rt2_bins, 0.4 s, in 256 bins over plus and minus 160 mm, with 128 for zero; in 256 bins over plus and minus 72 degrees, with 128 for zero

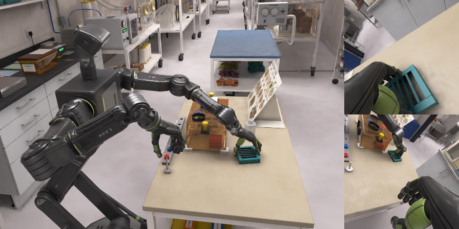R 412 -310 1112, -1 0 -100, 65 76 0, 38, tips 15 20 124, 21 74 125, 4 73 125, -12 74 122, -28 76 109. L 691 122 844, 0 0 -100, -97 -23 0, 91, tips 16 4 125, 21 -103 125, 4 -101 125, -12 -101 121, -28 -97 106. Base. Camera 625 -1154 1665, -20 88 -44, 98 19 -5

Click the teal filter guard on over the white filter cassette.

0 128 128 128 128 128 128 153 128 128 128 128 128 128 128 128 128 128 128 128 128 128 128 128 128 172 128 128 128 54 127 129 128 128 128 128 128 128 128 128 128 128 128 128 128 128 128 128
